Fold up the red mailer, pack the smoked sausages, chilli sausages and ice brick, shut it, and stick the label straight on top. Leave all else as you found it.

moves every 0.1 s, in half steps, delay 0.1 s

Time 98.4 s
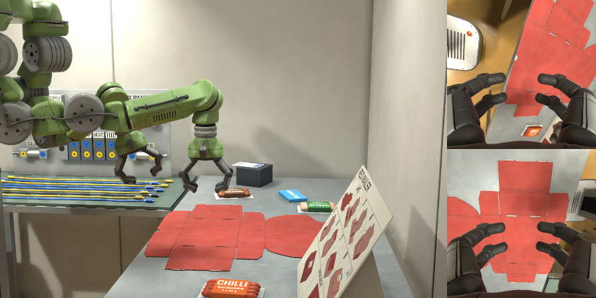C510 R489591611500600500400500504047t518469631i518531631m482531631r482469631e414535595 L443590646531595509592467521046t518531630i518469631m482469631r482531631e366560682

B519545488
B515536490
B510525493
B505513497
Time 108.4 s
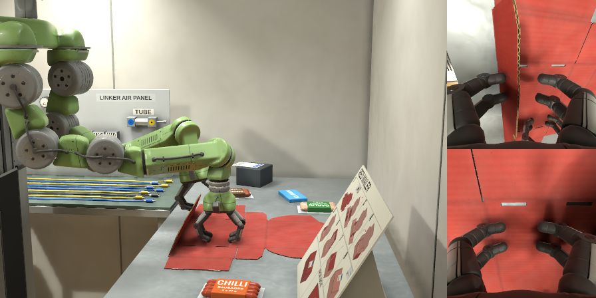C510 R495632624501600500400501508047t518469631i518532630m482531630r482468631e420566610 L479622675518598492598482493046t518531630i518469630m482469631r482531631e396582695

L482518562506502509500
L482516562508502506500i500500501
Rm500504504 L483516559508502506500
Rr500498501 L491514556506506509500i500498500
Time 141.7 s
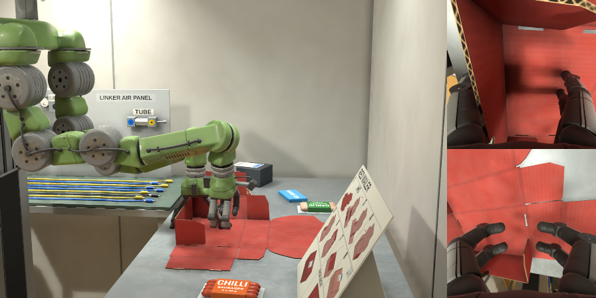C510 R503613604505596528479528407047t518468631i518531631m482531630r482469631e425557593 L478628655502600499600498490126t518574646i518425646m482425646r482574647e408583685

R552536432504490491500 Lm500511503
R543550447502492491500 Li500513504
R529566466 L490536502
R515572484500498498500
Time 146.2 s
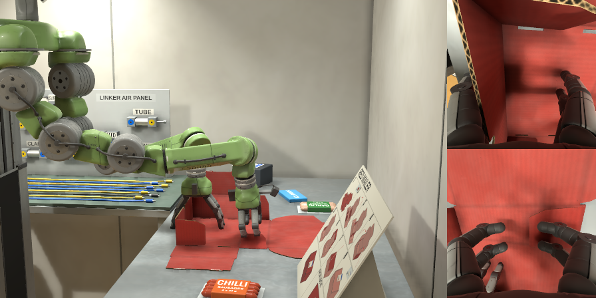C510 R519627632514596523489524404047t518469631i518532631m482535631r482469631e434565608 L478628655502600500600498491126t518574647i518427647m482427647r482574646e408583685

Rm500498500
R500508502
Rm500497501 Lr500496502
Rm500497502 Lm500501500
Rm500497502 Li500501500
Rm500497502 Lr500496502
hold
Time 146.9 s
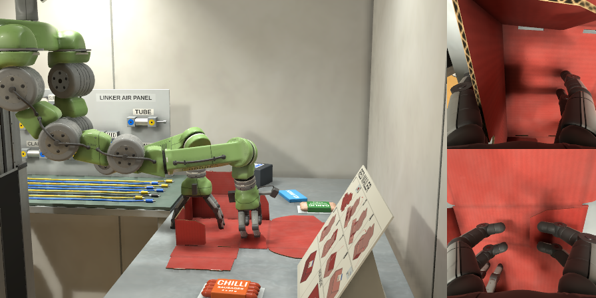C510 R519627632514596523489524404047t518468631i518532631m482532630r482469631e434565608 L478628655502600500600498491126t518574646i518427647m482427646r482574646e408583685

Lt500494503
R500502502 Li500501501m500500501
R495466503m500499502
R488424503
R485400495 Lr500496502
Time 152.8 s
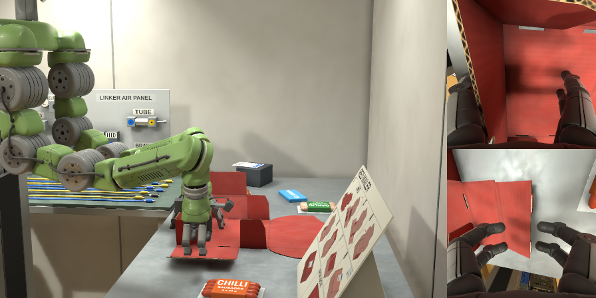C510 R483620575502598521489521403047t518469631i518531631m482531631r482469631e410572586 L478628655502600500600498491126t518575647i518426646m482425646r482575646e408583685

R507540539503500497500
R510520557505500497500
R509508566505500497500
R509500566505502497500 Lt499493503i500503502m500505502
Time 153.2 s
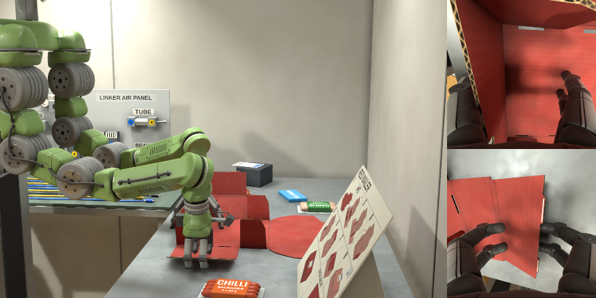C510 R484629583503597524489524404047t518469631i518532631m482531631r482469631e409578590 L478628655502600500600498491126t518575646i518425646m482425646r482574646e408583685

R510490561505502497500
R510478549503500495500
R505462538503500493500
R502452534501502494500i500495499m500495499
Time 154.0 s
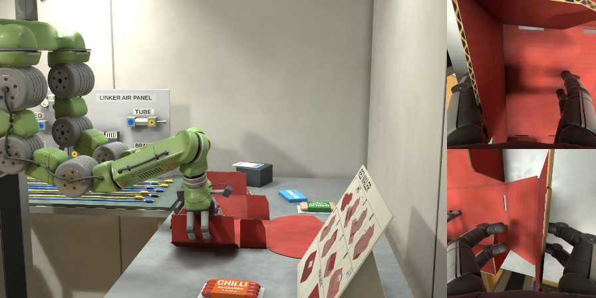C510 R485616600512596525490526404049t518469631i518533631m482534631r482469631e405577595 L478628655502600500600498491126t518575647i518425647m482426646r482574646e408583685

R497468558502500500500 Lm500505502
R502474559m500496500 Lm500505503r500491504
R504480561i500499500m500497500
R508486562i500501501 Lr500490504
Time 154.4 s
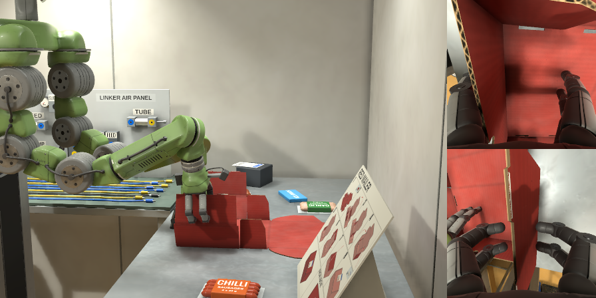C510 R484608612513596526490527404045t518468631i518529630m482531630r482469631e404575599 L478628655502600500600498491126t518575647i518426646m482426646r482574646e408583685

R511494563i500503501 Lt499492502
R510498551 Lr500490503
R505502530
Rt500500499 Lm500506502
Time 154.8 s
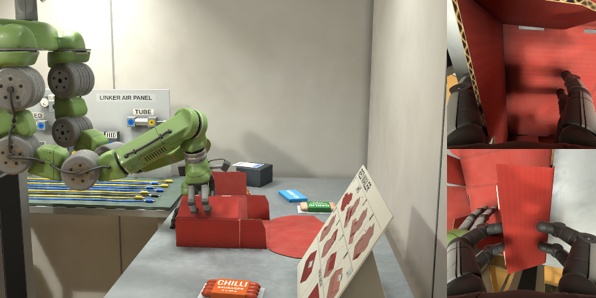C510 R485605623513596525490527404047t518468631i518531631m482535630r482469631e406574603 L478628655502600499600498491126t518575646i518426646m482426647r482575647e408583685

L490536502
hold
Lm500506502
R502492500m500497501 Lt500491504r500489504
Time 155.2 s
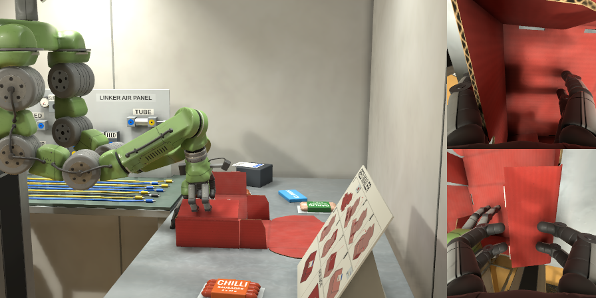C510 R485605625513596526490527404047t518468630i518531631m482531630r482468631e406575603 L478628655502600499600498491126t518575646i518426646m482426647r482575646e408583685

R502460500
R507434496 Li500504502m500506502
R520426487496502499500
R535436473491502498500m500499500
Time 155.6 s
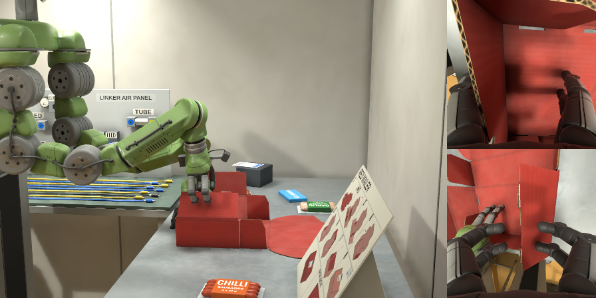C510 R485597625513596526490527404047t518468630i518531631m482529631r482468631e408570603 L478628655502600500600498491126t518575647i518426646m482426647r482574646e408583685

R550458461487502497500m500501500
R561476453483502496500m500502500 Lr500489504
R566482447480502494500m500503500
R557486456483500496500
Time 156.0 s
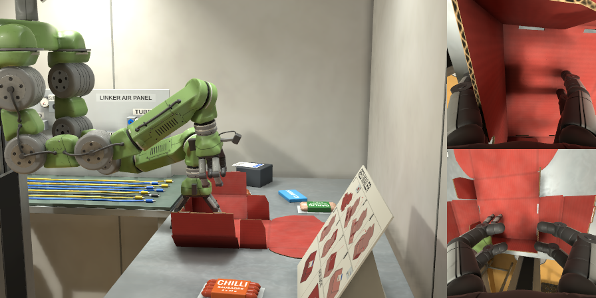C510 R496586616516598515489517402047t518468630i518531631m482530631r482469631e419558603 L478628655502600500600498491126t518575647i518426647m482426647r482574647e408583685

R531494476491500496500 Lm500506502
hold
hold
hold
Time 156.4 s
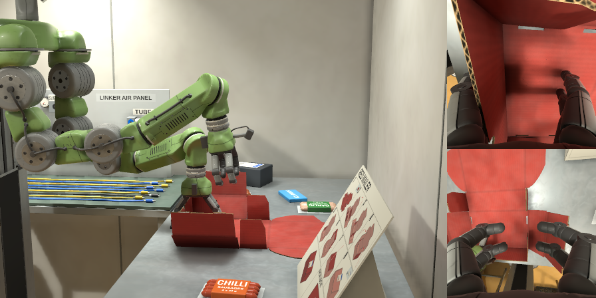C510 R502585611519598509489512401047t518468630i518531631m482531631r482469631e422557602 L478628655502600500600498491126t518574647i518426647m482426646r482574647e408583685

Lt499492502
Li500505501
R506504501
R506506501 Lm500506502
Li500505502
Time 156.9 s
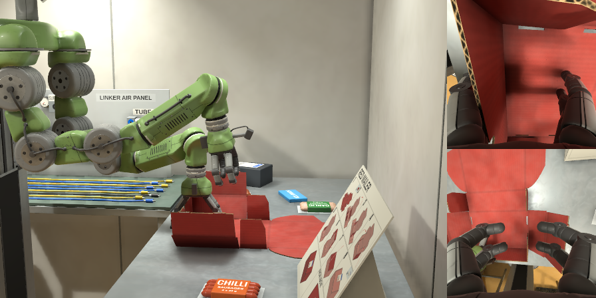C510 R502585611519598509489511401047t518468630i518531631m482531631r482469631e422557602 L478628655502600499600498491126t518575646i518426646m482426646r482574647e408583685

hold
hold
R504502501t500500501i500501501m500501501r500499501 Lr500489503
Rt500494507i500507507m500507507r500493507 Lt500491503
Rt500481515i500521515m500522515r500479515
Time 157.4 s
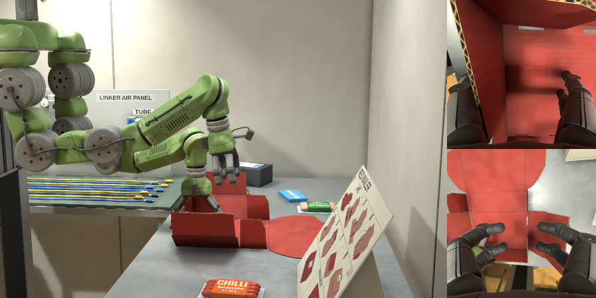C510 R503585611519598509489511401048t518468631i518532631m482532631r482468631e422557602 L478628655502600499600498491126t518575646i518426646m482426646r482574646e408583685

Rt500466515i500532515m500532515r500469515
Rt500469509i500534508m500534508r500467508
Rm500521502r500478502 Lt500491504i500506503
Rt500489499m500510499 Lm500507503r500489504
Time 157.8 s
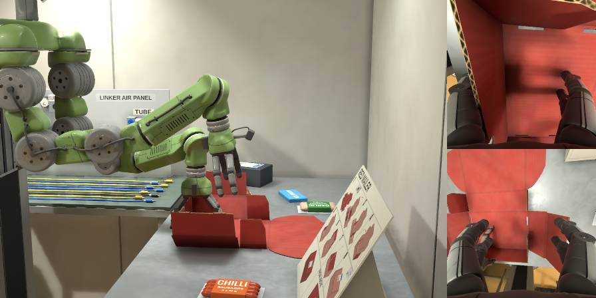C510 R503585611519598509489512401123t518432647i518571647m482571647r482430647e422557603 L478628655502600500600498491126t518574646i518426646m482426646r482574646e408583685

Ri500503500m500503500r500496500
R502502500r500499500 Lr500489504
Rt500501500i500498500m500499500r500501500
R506508499498500500500t500512500i500492500m500492500r500508500 Lr500489504
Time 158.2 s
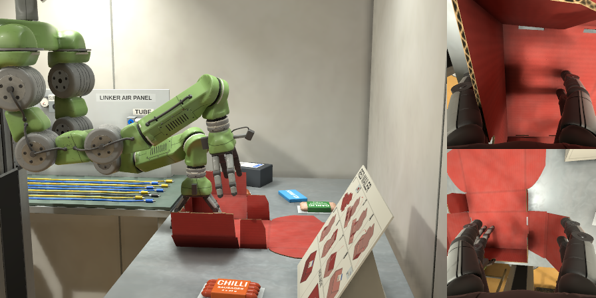C510 R503585611519598509489512401126t518426646i518574646m482574647r482426647e422557602 L478628655502600500600498491126t518574647i518426647m482426647r482574646e408583685

R512514499496500501500t500513500i500488500m500488500r500512500
R516518498496500501500t500511500i500488500m500489500r500511500
R518520498496500501500t500507500i500489500m500489500r500511500
R516520496496500501500t500505500i500489500m500489500r500511500 Lr500489504
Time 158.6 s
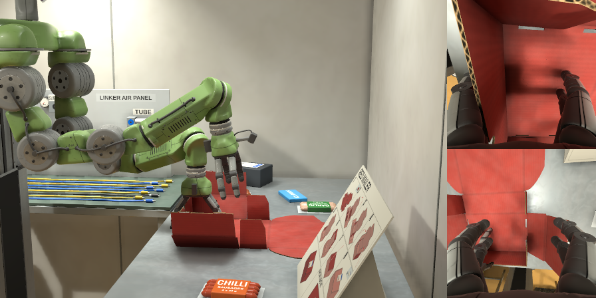C510 R505588611518598507489509401105t518440647i518561647m482561647r482438647e423558603 L478628655502600500600498491126t518574647i518426647m482426647r482574647e408583685

R516520496496500501500t500504500i500489500m500489500r500511500 Lt499492502
R516520496496500501500t500505500i500489500m500489500r500511500
R516520498496500501500t500507500i500488500m500489500r500511500
R516520498496500501500t500508500i500488500m500489500r500511500 Li500506502
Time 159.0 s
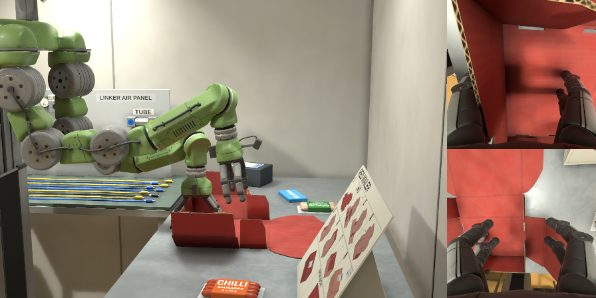C510 R508593610517598504489506401083t518447647i518546647m482547647r482453647e426559603 L478628655502600499600498491126t518574646i518426647m482426647r482574647e408583685

R516520498496500499500t500508500i500488500m500489500r500512500
R516518496496498499500t500508500i500488500m500488500r500512500 Li500506501m500506502
R516520496494500501500t500509500i500489500m500488500r500512500
R516522496494500501500t500509500i500495500m500495500r500505500
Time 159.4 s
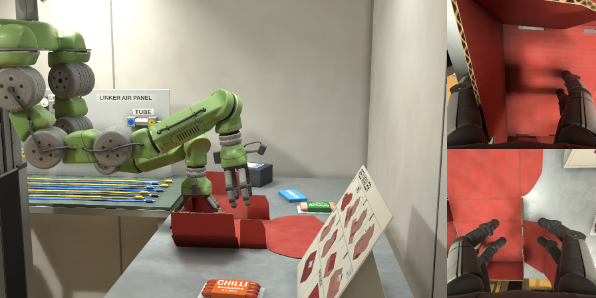C510 R511596609517598501489503401062t518456647i518534647m482535647r482465647e427559604 L478628655502600499600498491126t518575646i518426646m482426647r482574647e408583685

R516524496t500511500i500496500m500495500r500505500
R512528497498500500500m500498500r500502500 Lt500491503
R508530498t500507499i500487497m500486497r500514497
R504534499t500502500i500499500m500498500r500502500 Li500505502
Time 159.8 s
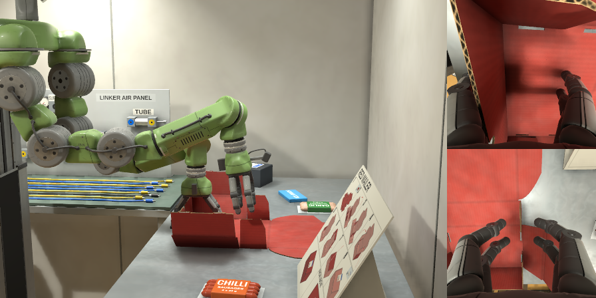C510 R513602609516599498489500401043t518468647i518527646m482527647r482473647e429561604 L478628655502600499600498491126t518574646i518426646m482426647r482574647e408583685

R502534500t500504499i500496499m500495499r500504499 Li500505503
R500536500t500503500i500505501m500505501r500495501
R502536500t500502500 Lt500491504
R502536500
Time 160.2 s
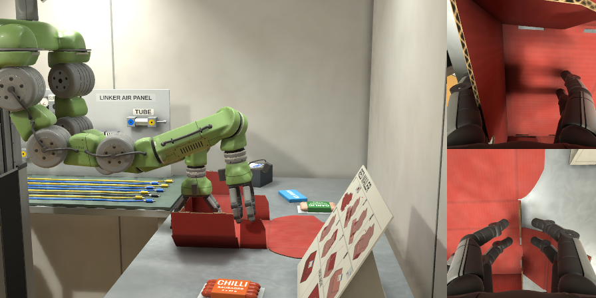C510 R513609608517599498489500401038t518472646i518526646m482525646r482475646e428563604 L478628655502600499600498491126t518574646i518426647m482426647r482574647e408583685

R502536501
R502526501
hold
R502502500
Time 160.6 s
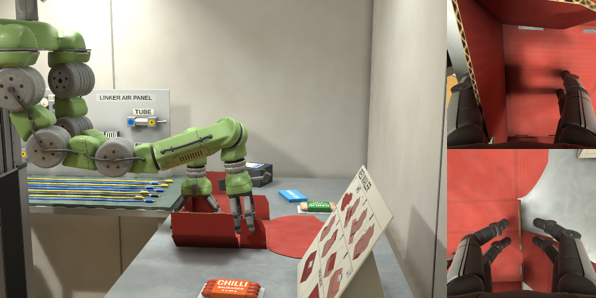C510 R513615609517599498489500401040t518472646i518528646m482528647r482472647e428566604 L478628655502600500600498491126t518574647i518426647m482426647r482574647e408583685

Lt499492502
hold
Lt499493502
hold
Lr500490504
R502500500
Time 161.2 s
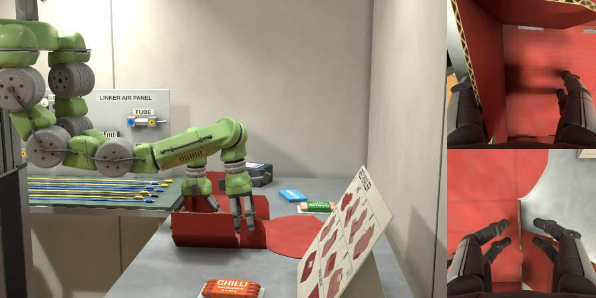C510 R513614608517599498489500401040t518472646i518528646m482528647r482472647e428567604 L478628655502600499600498491126t518574647i518426647m482426647r482574647e408583685

hold
hold
Rt500502500i500497500 Lm500505502r500490503
Rt500511502i500493501
Rt500516498i500487497 Lt500493503i500506501
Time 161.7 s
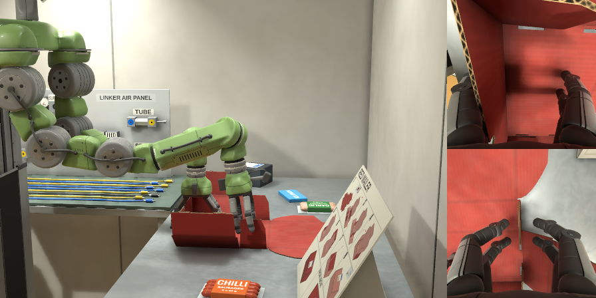C510 R513614608517599498489500401035t518475647i518525647m482528647r482472647e428566604 L478628655502600499600498491126t518574646i518426647m482426647r482574647e408583685

Rt500517497i500487496
Rt500519495i500487496
Rt500516495i500489497 Li500505502
Ri500491498
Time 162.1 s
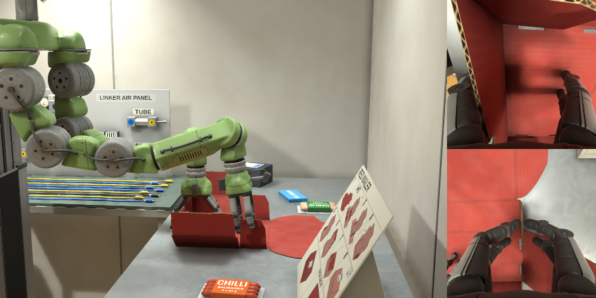C510 R513614608517599498489500401002t518495644i518512643m482528647r482472647e428566604 L478628655502600500600498491126t518574647i518427646m482426647r482574647e408583685

Rt500511495i500490497
Rt500513494
Li500504502
Rt500512495i500488496
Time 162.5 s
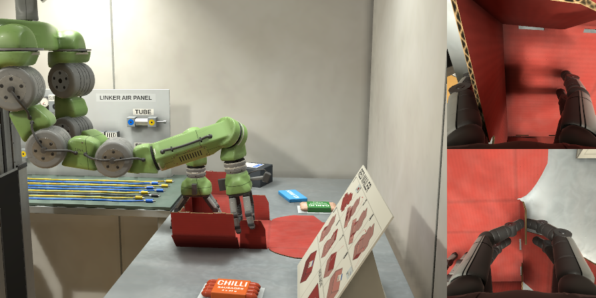C510 R513614608517599498489500401000t518499643i518513644m482528647r482472647e428566604 L478628655502600500600498491126t518574647i518427646m482426647r482574647e408583685

Rt500510495i500487495
R498502500
R480494503 Lt500494502i500504502
R459488508 Lm500505502
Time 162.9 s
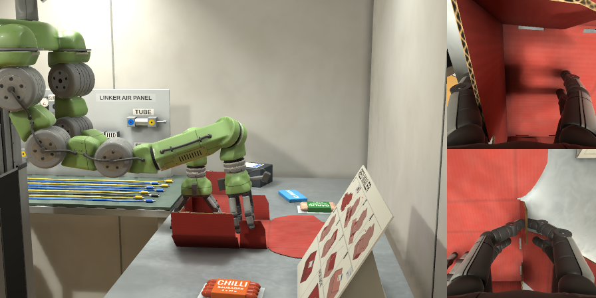C510 R511613609517599498489500401000t519500644i518514645m482528647r482472647e426567604 L478628655502600500600498491126t518574647i518426647m482426647r482574647e408583685

R447492509 Li500504502
R442498508
R442508508
R445516509
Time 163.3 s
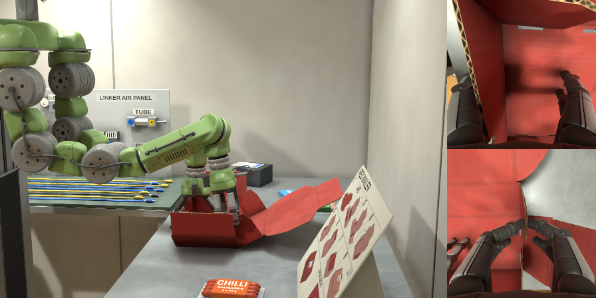C510 R501612610518598498489500401000t519500644i518514645m482528647r482472647e418571604 L478628655502600500600498491126t518574647i518426647m482426647r482573647e408583685

R447526509
R450536508 Li500504501r500491503
R456544506
R466546504 Lt500495501
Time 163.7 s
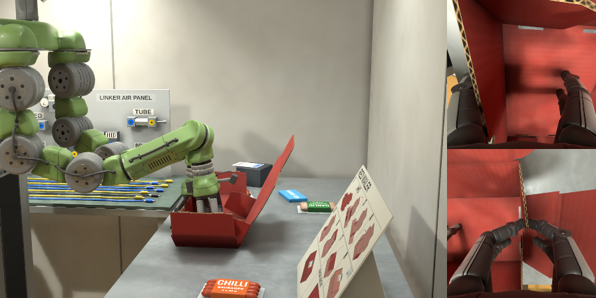C510 R490617611518598498489500401000t519500643i518514645m482528647r482472647e408577604 L478628655502600500600498491126t518574647i518426647m482426647r482574647e408583685

R480534503 Lm500504502
Lt500495502
hold
hold
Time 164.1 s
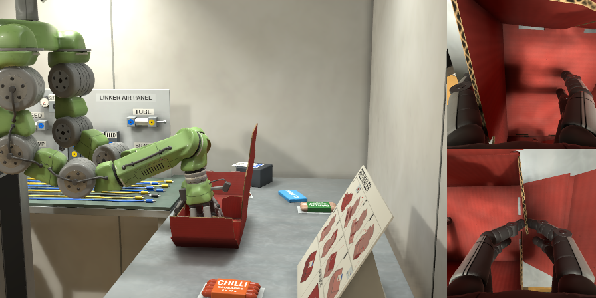C510 R487622612518598498489500401000t519500643i518514645m482528647r482472647e402580604 L478628655502600499600498491126t518575646i518427647m482426647r482574646e408583685

Rm500494502r500506502 Li500503501
Rm500487497r500513497 Lr500491504
Rm500486496r500514496
Rm500487496r500513496
Rm500489497r500511497
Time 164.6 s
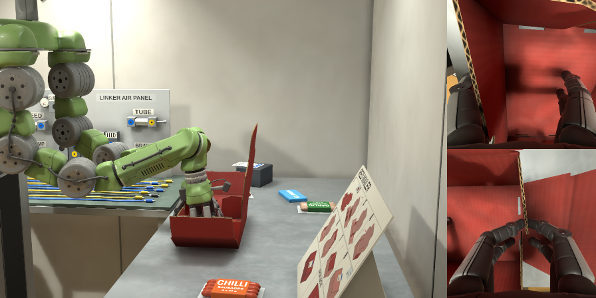C510 R487622612517598498489500401000t519500643i518514645m482516644r482484644e403580604 L478628655502600499600498491126t518575646i518427647m482426647r482574647e408583685

Rm500490497r500510497 Lt500494502i500502501m500503501
Rm500490497r500510497
hold
Rm500490497r500510497 Lr500491503
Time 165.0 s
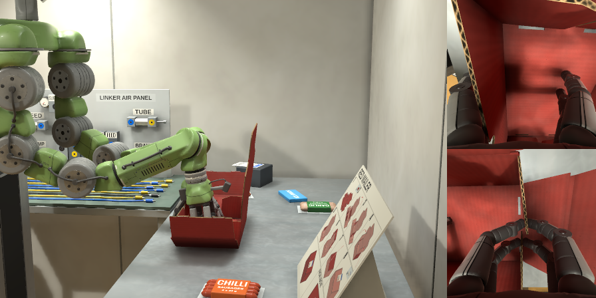C510 R487622612517598498489500401000t519500643i518514645m482507643r482493643e403580604 L478628655502600499600498491126t518574646i518426647m482426647r482574647e408583685

Lm500503501
hold
Rm500491496r500509496
hold
R503506512 Lm500503501
R503506522 Li500502502
R502508518
